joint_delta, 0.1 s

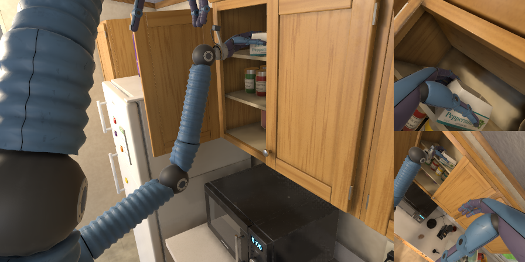R joints 165 1 -106 37 -55 111 -142, 438 43 1970, 0 0 -100, 100 0 0, 116, tips 15 -27 139, 23 111 142, 6 111 142, -11 111 137. L joints 98 13 -4 64 18 -64 76, 924 342 1886, 78 -63 0, -61 -76 -21, 76, tips 15 6 142, 23 -86 143, 6 -83 142, -10 -82 138. Torso joints 470. Camera 224 -522 1964, 39 85 -36, 89 -44 -9

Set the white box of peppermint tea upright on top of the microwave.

L500500500500500500500481t500487503i499507499m500504499r500503499
